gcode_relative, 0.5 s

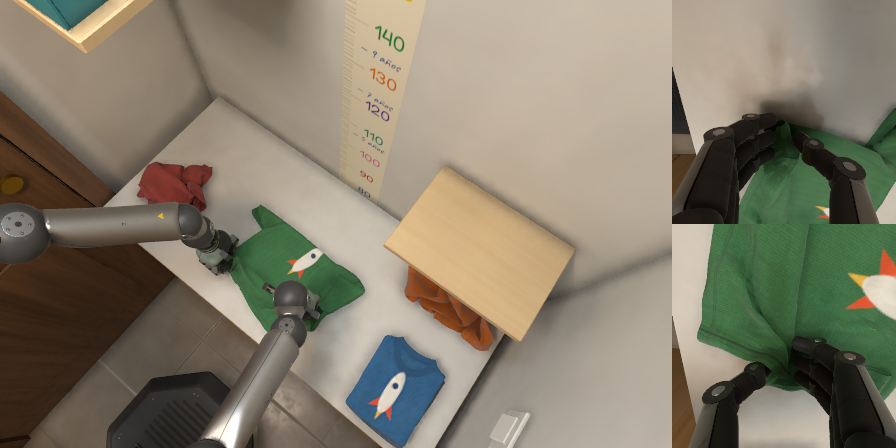R 618 -124 32, 5 0 -100, 98 21 5, 19, tips 0 -19 145, 23 18 146, 0 18 146, -23 18 147. L 603 139 31, 6 -1 -100, 100 -1 6, 19, tips 0 19 145, 23 -17 146, 0 -17 147, -23 -17 146. Base. Camera 523 -301 1176, 28 21 -94, 62 -79 1

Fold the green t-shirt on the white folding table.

T1 G91 G1 X-5.1 Y-4.9 Z45.6 A-0.7 B0.1 C16.3 S32.2
T1 M100 (thumb) 0.0 -5.6 0.1
T1 M100 (index) 0.0 6.0 0.1
T1 M100 (middle) 0.0 5.1 0.1
T1 M100 (ring) 0.0 6.0 0.1
T2 G91 G1 X-10.2 Y8.6 Z46.1 A0.0 B0.0 C0.0 S31.1
T2 M100 (thumb) 0.0 6.3 0.1
T2 M100 (index) 0.0 -5.9 0.0
T2 M100 (middle) 0.0 -5.4 0.0
T2 M100 (ring) 0.0 -5.4 0.0
